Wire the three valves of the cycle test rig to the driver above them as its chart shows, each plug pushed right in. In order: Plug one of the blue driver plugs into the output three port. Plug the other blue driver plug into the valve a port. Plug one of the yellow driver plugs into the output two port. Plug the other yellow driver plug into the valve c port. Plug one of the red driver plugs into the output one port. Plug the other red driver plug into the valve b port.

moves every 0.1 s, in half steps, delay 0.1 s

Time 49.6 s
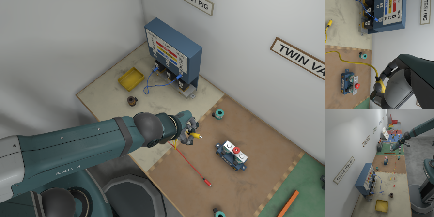C564 R511651297552580470525519595001t520536605i518558607m507545562e411565243

R447402537495480503500
R452414533495482503500
R464434527496488504500
R476456519497492504500
R487478511t500524484
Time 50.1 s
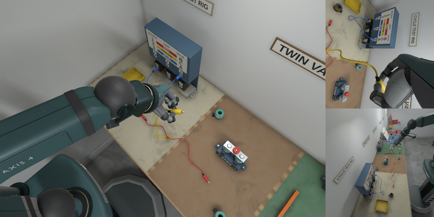C564 R498627305554580475509524597001t520536605i518558607m507545562e402566236

hold
hold
hold
hold
hold
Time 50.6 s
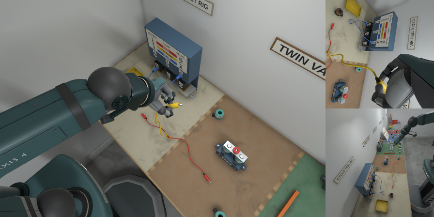C564 R497624306554581476507525597000t516536605i518558608m507545562e402566235

hold
hold
hold
Ri506476481
hold
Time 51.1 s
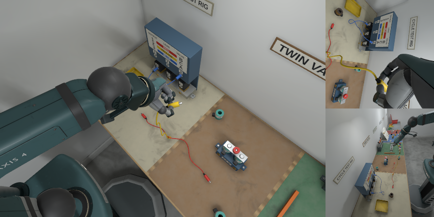C564 R497624306554581476507525597000t514537605i518558608m507545562e402566235

Rt507522486
hold
hold
hold
hold
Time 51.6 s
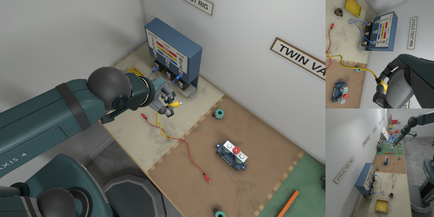C564 R497624306554581476507525597000t514537605i519558608m507545562e402566235

hold
R502500504
R508500521500496500500
R516500541500494500500
R526500565500492500500
R531496581500490500500
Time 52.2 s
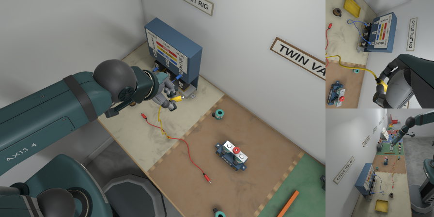C564 R499624312554581477504525597000t514537604i519558608m507545562e405566238

R528478571500492500500
R524460553502494499500
R521450534
R525448523502500499500
R534464523
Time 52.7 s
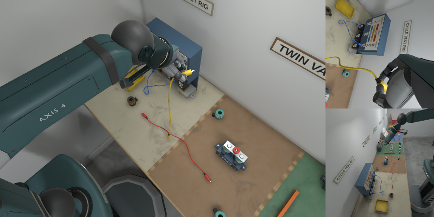C564 R507615327556581480499525597000t514537604i519558608m507545562e417566248

R541484529503502496500t508522487
R546496531
R549498532503502496500
R550498533504502496500
R550500533
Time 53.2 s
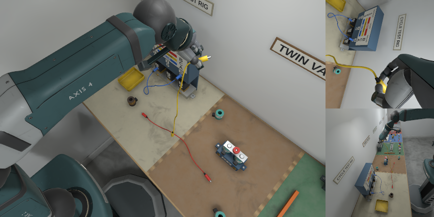C564 R520612336557580481501522597000t517536605i519557607m507545562e428568259

R548500534503500496500
R548500534503500496500
R548498534504502496500
R546498531
R540500527503500496500
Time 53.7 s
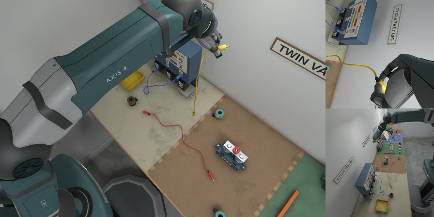C564 R532612345559579482503520598000t518535605i519557607m507545562e437573266

R533502522
R521516516
R506536513
R475558517500494500500
R445574520498490501500
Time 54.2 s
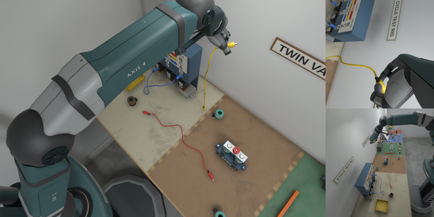C564 R538617350560578483503520598000t518535605i519557607m507545562e443577272

R423582525497488504500
R411586528497486504500
R409586532497484504500
R407586533496484504500
R407588533494482505500
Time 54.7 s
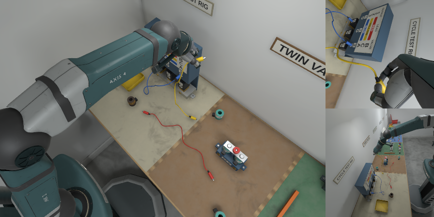C564 R516640357560579488490522597001t518535605i519557607m507545562e435573270

R410588535494482505500
R415590540494484505500
R417592543492484506500
R424594549490484507500
R428596553490484507500t503523486i506477480
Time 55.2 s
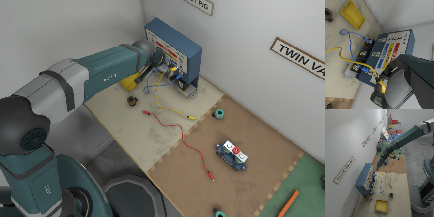C564 R492667368557582492472529592001t519535605i519557607m507545562e433576279

R432598556489484505500
R434598557487484506500
R441594561487486506500
R454586561489488505500
R483568560492490502500
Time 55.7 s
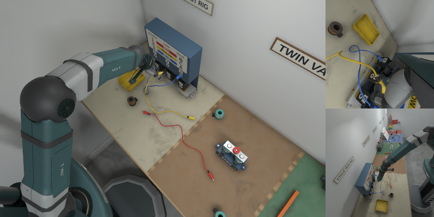C564 R477693384554584490458537583001t518535605i519557607m507545562e434590298

R513546558496494500500
R528526547
R528512535
R516504519
Rt502522488i506478481
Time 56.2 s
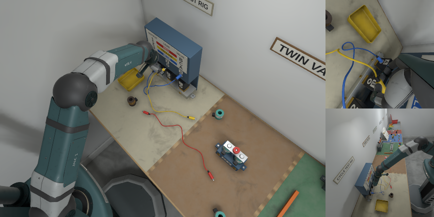C564 R482700395554583489456539581001t518535605i519557607m507545562e439602307

R502498499t502519490i505480483
Rt501515493i504482486m500501499
R500500500500500500500t501511496i503486489m500501498
R500500500t501510497i503487491m500501499
hold
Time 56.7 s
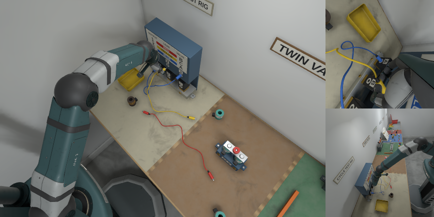C564 R482700395554583489456539581002t518534606i519557607m507546561e439602307

hold
Rt501511495i503488491m500499501
hold
hold
hold
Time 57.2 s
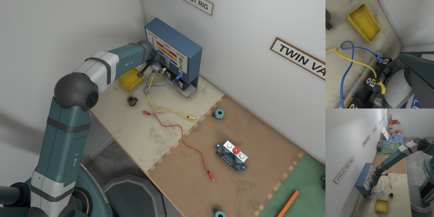C564 R482700395554583489457539581002t518534607i519557607m507545562e439602307

hold
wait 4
R501500502497496499500
R501498502493492499500
R502498504488488499500
R503500505487484497500
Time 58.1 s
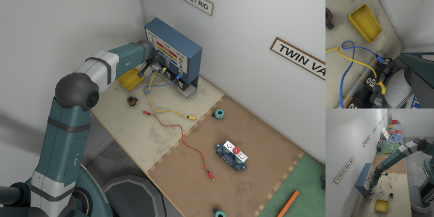C564 R482700395555583489454542578002t518534607i519557607m507545562e439603309

R503500505487484497500
R503498505488484499500
R502498504488484499500
R502498504488484499500
R504500503488486499500
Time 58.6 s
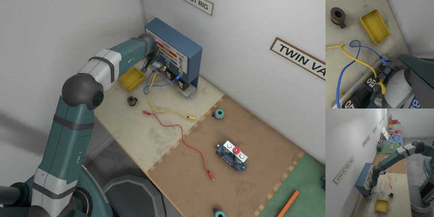C564 R483700396558581488444550566002t518534607i519557607m507545562e440607311

R504500503491490500500
R501500502496494500500
hold
hold
hold
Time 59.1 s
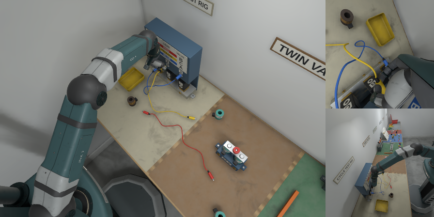C564 R483700397559580488439554558002t518534607i519557607m507545562e440611313

hold
R503500501
R506500504
R507500505
R506500504
R508500503503496496500
R508498503508494494500
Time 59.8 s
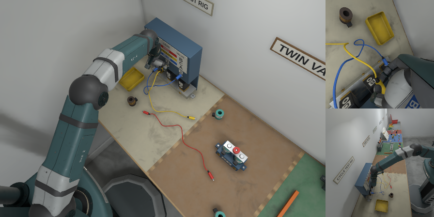C564 R485700398559580488439554558002t518534607i519557607m507545562e441612313

R506496504510494493500t501513494i503487490m500500501
R507496505508494494500t501516492i503484488
R510496506t502518491i504482487
R511498508t502520489i504480485
R512498510t503522487i504479482
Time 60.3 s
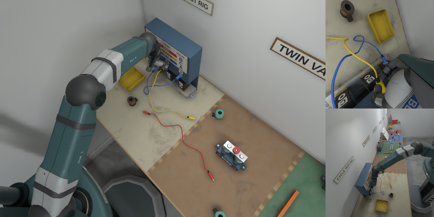C564 R486699399563577496438554558001t517535606i519557607m507545563e441610312

R512496510t503524486i505477480
R512496510
R512496510
Rt504524484i505477483
hold
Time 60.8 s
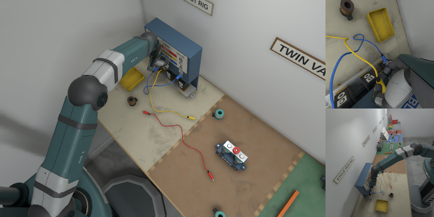C564 R487700400563577495438554557001t518536605i519557607m507545563e441612313

R505496506
R499496503
R498496501
R497496499
hold
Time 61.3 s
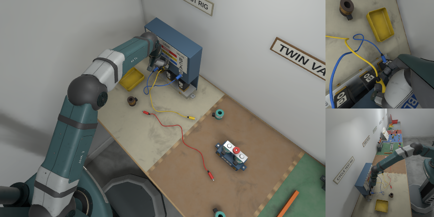C564 R487700400563577496438554558000t518536605i519558608m507545563e441610312

hold
Rt502519488i504481487
Rt500507497i501493497
Rt500499500i500501500
Rt500497501i499503500
R502500499t501495500i500504499
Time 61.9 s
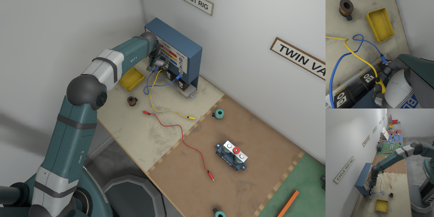C564 R486699400563577496438553558003t518534606i518559609m507545563e441610312

Rt499489501i499511499m500499505
Rt499490501i499511499m500499506
Rt499495500i499506500m500500506
Rm500500506
Rm500500505
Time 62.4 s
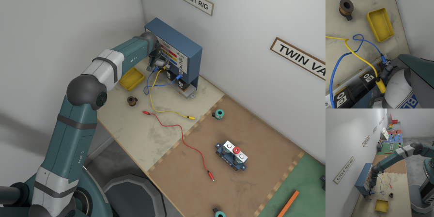C564 R487699400563577496439553558018t517524607i517570608m507544569e441610312

R497498499i500499500m500499504
R487490495
R475482490501500502500
R458476478
R444470468501500502500
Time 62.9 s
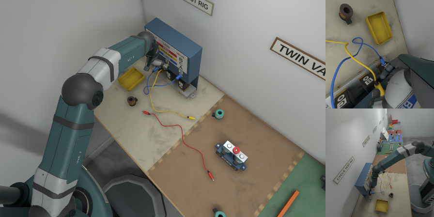C564 R483697398563578496438553558017t517524607i517569608m507543574e439607311

R432468453501500502500
R429466437502502504500
R451452428506512504500
R487442424513522503500
R524456430517528503500
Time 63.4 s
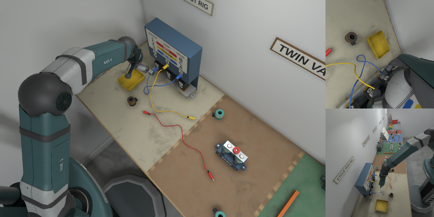C564 R468686383561579497440548564017t517524607i517569608m507543574e430588298

R548478438517532503500
R559502448517534503500
R564518453519534502500
R567530451519534502500
R568536453519532502500
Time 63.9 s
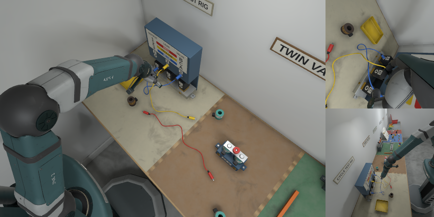C564 R481685367558581493463534586017t517524607i517569608m507543574e431579285

R569544455519532502500
R570552456521532501500
R573560457520532499500
R573570457520532499500
R569580464520528499500
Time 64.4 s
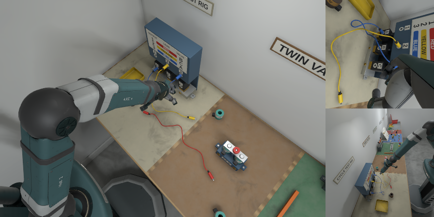C564 R501701355553584491494515599017t517524607i517569608m507543574e443584285

R564586471517526498500
R558588478515522499500
R552586483513518498500
R539568488510512497500
R525546492506508499500
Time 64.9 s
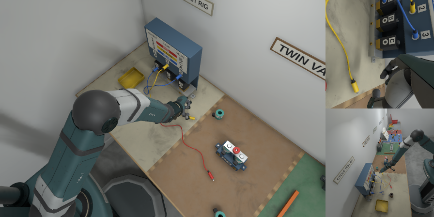C564 R515722349552585491512503599017t517524607i517569608m507543574e456596292

R513524494
hold
R500500500502500499500
hold
hold
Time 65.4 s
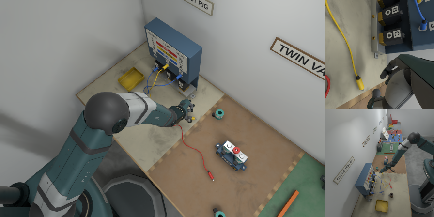C564 R517726348552585492515500599017t517524607i517569608m507543574e460602293

R501514502
R502532504
R504546503
R503552501
R500548500
